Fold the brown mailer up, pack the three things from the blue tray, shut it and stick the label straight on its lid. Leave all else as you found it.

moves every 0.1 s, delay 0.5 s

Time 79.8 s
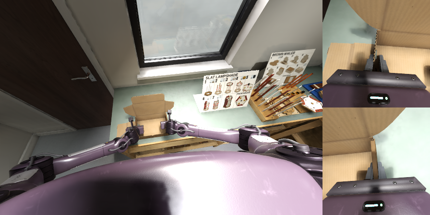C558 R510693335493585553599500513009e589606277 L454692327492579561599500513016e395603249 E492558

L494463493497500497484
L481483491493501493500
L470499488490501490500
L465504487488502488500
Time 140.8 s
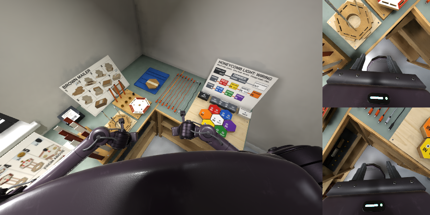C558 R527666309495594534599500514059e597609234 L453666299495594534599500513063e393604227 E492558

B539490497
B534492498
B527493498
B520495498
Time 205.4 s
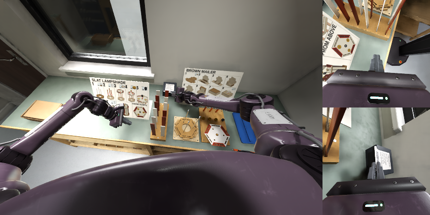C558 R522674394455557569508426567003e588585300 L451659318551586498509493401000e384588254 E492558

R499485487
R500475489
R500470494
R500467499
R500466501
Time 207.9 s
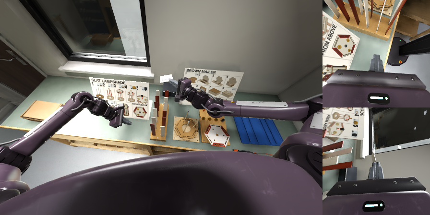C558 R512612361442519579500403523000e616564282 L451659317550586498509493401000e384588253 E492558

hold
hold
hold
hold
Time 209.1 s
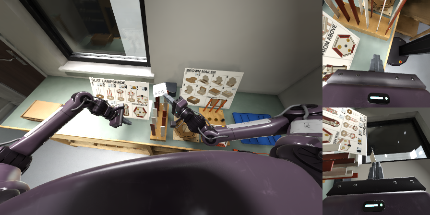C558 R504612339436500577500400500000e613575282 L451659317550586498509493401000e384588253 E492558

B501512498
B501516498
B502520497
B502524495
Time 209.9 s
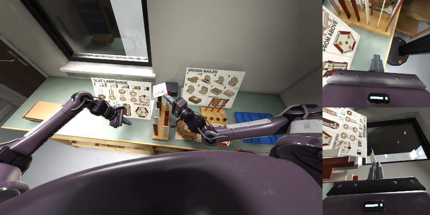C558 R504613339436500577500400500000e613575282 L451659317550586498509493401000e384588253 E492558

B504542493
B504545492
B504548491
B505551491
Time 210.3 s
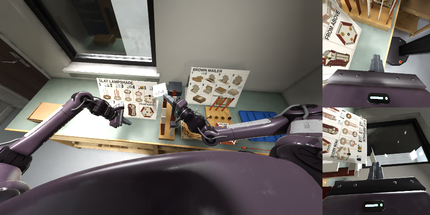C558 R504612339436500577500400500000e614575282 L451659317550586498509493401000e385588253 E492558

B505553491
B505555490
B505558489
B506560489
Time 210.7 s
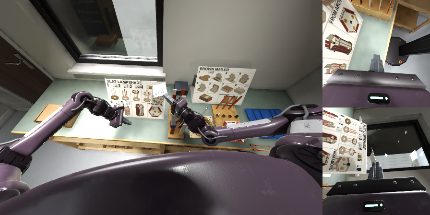C558 R504612339436500577500400500000e615575282 L451659317550586498509493401000e386588253 E492558

B506561489
B506563489
B506565488
B506566488
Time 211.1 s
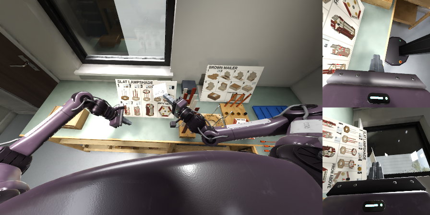C558 R504612339436500577500400500000e615575282 L451659317550586498509493401000e387588253 E492558

B506566488
B506566488
B506567488
B506568488
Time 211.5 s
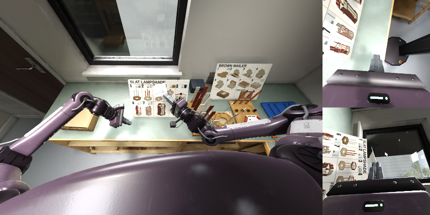C558 R504612339436500577500400500000e616575282 L451659317550586498509493401000e387588253 E492558

B506568488
B507567488
B507567488
B506565488
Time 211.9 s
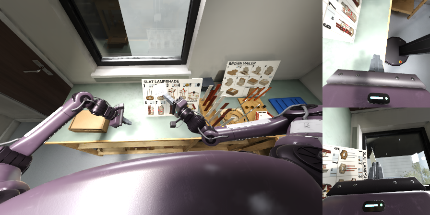C558 R504612339436500577500400500000e616575283 L451659317550586498509493401000e388588253 E492558

B506564488
B506563489
B505562489
B505560489
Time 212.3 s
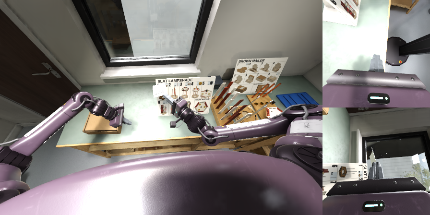C558 R504612339436500577500400500000e616575283 L451659317551586498509493401000e388588253 E492558

B505557489
B505555490
B505553491
B505551491
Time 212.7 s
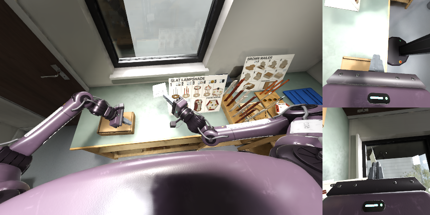C558 R504612339436500577500400500000e616575282 L451659317550586498509493401000e387588253 E492558

B504548491
B504545492
B504541493
B504538493
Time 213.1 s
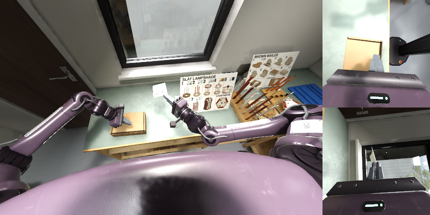C558 R504612339436500577500400500000e616575282 L451659317551586498509493401000e387588253 E492558

B503534493
B502531494
B502528495
B502524496
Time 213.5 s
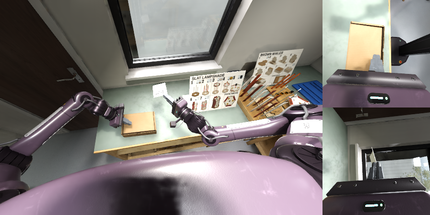C558 R504612339436500577500400500000e615575282 L451659317551586498509493401000e387588253 E492558

B502519497
B501515497
B501512498
B501508499
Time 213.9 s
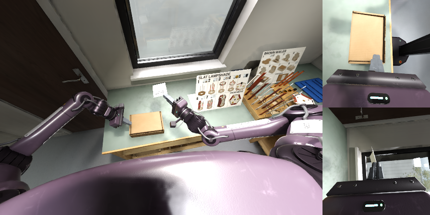C558 R504612339436500577500400500000e614575282 L451659317551586498509493401000e386588253 E492558

hold
hold
hold
R493519487500500504500 L505499506501499500500
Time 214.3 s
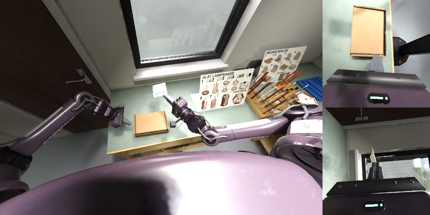C558 R504612339436501577500400500000e614575282 L451659317551586498509493401000e385588253 E492558

R483539476499500507500 L507498513502499500500
R479547471499499508500 L508498516502499501500
R479546471499499508500 L508498516502499501500
R480547471499500509500e468547480 L508499516502499500500
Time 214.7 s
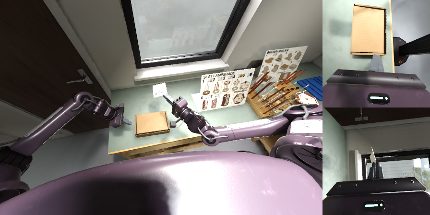C558 R504612339436500577500400500000e613575282 L451659317551586498509493401000e384588253 E492558

R483547473499500509500e472547464 L509498515503498500500
R489551477498500505500e476538463 L509498515503498501500
R494553481496500502500e475528474 L509498515502499501500
R498547487496500500500 L509498516502499500500
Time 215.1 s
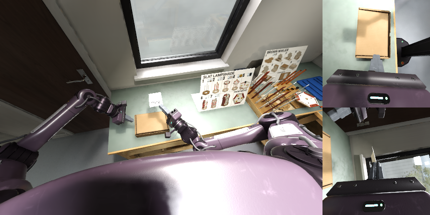C558 R497629329435495576510400502000e604589282 L454658323550587501510495401000e386589256 E492558

R500537493497500499500 L508499516503499500500
R501520497 L505499509
hold
hold
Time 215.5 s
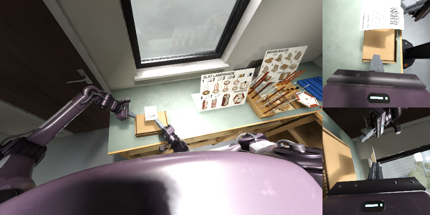C558 R490651319436490576520402504000e591608270 L458658330549587505513499401000e390590261 E492558

L500499498500499500500
hold
hold
hold
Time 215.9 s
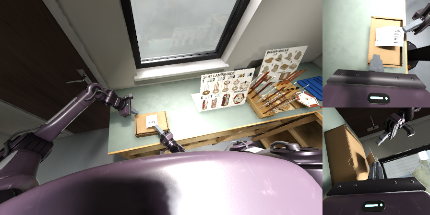C558 R490664316436493577520402507000e584614263 L460658336549587508513501401000e393591264 E492558

hold
hold
R501499500
L501499498
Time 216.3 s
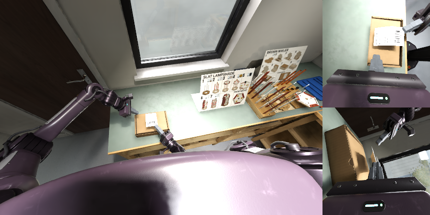C558 R490664316436493577519402508000e584614264 L460657336549587508514501401000e393591264 E492558

hold
L501499499
hold
R500504499498500500500 L509504501
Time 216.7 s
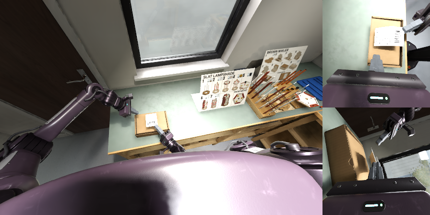C558 R490664316436493577519402508000e584614264 L460657336549587508514501401000e393591264 E492558

R500513498495500499500 L523513503
R500518498493500499500 L533519505
R500518498493500499500 L536522505
R500513499495500500500 L530525504
R500505499498500500500 L520528502
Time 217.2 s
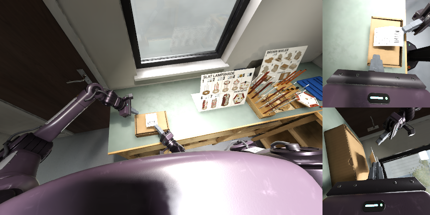C558 R490664317436494577519402508000e584614264 L461658336549587508514501401000e393591264 E492558

L510526500
L503518499
L500509499
hold
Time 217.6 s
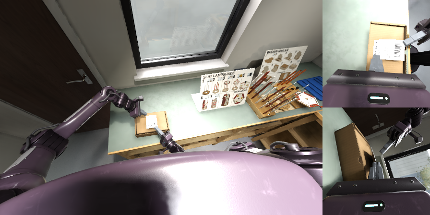C558 R489671316436502577518403517000e583615263 L474667338550587508514501401000e401595269 E492558

L499502499500500501500
hold
hold
R500499498500500500514
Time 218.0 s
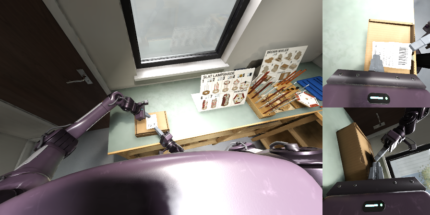C558 R489672316436503577518403518000e583615263 L479676338550586508514501401000e407599271 E492558

R500499499500500500508
hold
R501500499
hold
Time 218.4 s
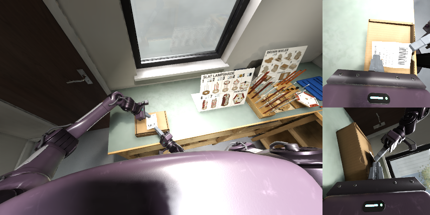C558 R489672317436503577518403518000e583615263 L479676339549587508514501401000e407599271 E492558

hold
R501498490
R504496472
R500499462498501497494e504501490
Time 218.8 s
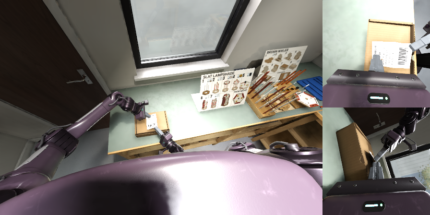C558 R489672317436503577518403518005e583615263 L478676339549587508514501401000e407599271 E492558

R488507465495503491500
R484518479492504487500
R490530494491504485500
R496528508493503487500
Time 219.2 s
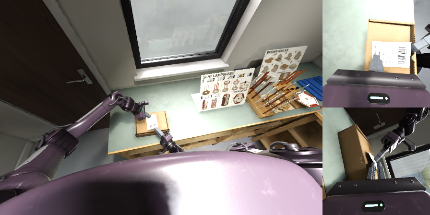C558 R490672313436503577518403518006e583615262 L479676339549587508514501401000e407599271 E492558

R498516516496502492500
R499505515498501497500 L500502493
R500501507499501499500 L501502483
L503502473
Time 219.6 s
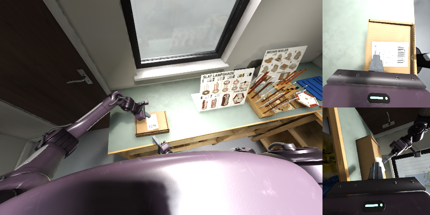C558 R486677302441519579505404527000e582617258 L478676339549587508514502401000e407599272 E492558

L504502468
L504502469
L504502471
L505502471
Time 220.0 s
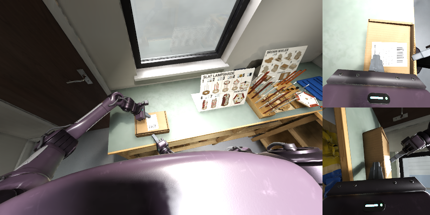C558 R485684307446529579496405532000e579617258 L479676337549587509514502401000e407599270 E492558

L505502471
R506497493 L499490478
R517493481 L491469489
R529489478500499500540e525489498 L475461503500500500540
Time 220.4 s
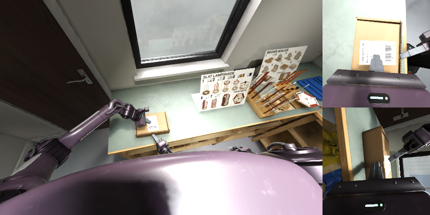C558 R485684307446529579496405532000e580617259 L480677326549587509514502401000e402601263 E492558

R540484489500500500540e534482504 L458473507500500500540
R545482500500500500540e538477506 L447484510500500500540
R545481503500500500540e538474506 L444487511500500499540
R545480504501500500540 L443488510500500499540
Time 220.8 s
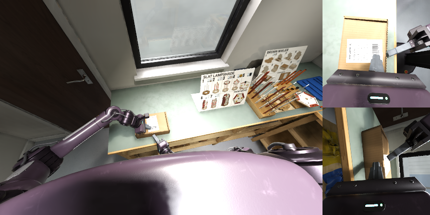C558 R487683304446529579496405532000e581617258 L480674316549587508514501401000e398601256 E492558

R545480502501500501537 L444489509500500500533
R535484501 L457491507
R517493501 L481496502
L497499499
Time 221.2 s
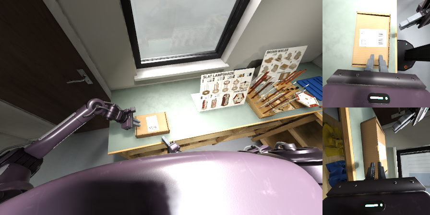C558 R504676301446530579495406533016e594610259 L461663320549587509514502401020e388593253 E492558

R500500500
hold
hold
hold
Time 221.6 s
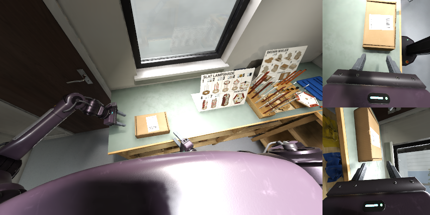C558 R521669302446530579496406533060e609597259 L440659323549587509514502401060e381585250 E492558

R500500498
hold
hold
hold
hold
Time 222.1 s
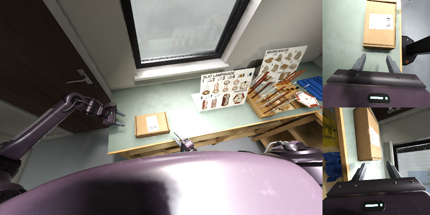C558 R521669302446529579496405532060e609597259 L440659323549587508514502401060e381585249 E492558

hold
hold
hold
hold
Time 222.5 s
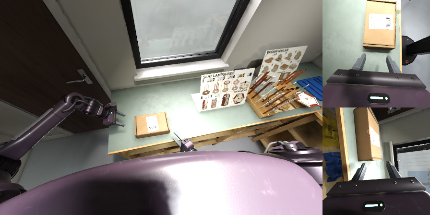C558 R521669302446529579496405532060e609597259 L440659323549587508514502401060e381585249 E492558

hold
hold
hold
hold
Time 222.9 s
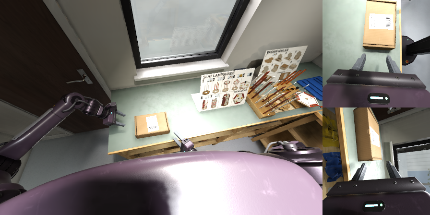C558 R521669302446529579496405532060e609597259 L440659323549587508514502401060e381585249 E492558

done
